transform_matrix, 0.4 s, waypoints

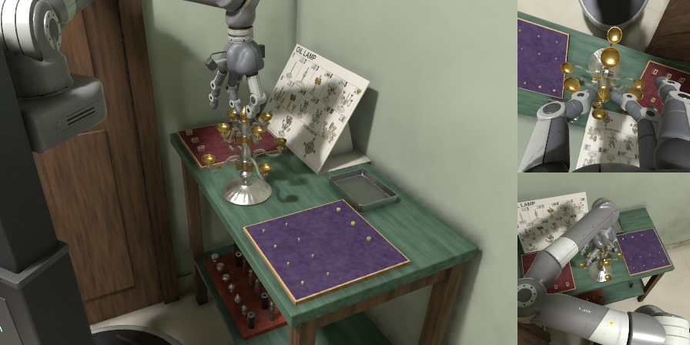R 441 -254 247, 0 -2 -100, 44 90 -2, 22, tips 0 -24 176, 30 95 176, 0 21 179, -30 95 176. Base. Camera -516 -772 712, 77 38 -51, 44 -90 -1
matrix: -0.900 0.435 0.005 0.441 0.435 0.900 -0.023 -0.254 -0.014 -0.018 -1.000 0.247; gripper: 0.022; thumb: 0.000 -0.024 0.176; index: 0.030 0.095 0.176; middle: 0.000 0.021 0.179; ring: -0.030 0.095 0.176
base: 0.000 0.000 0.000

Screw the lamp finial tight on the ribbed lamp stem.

matrix: -0.860 0.510 0.001 0.442 0.509 0.860 -0.023 -0.254 -0.013 -0.019 -1.000 0.246; gripper: 0.008; thumb: 0.000 -0.019 0.174; index: 0.030 0.094 0.176; middle: 0.000 0.011 0.175
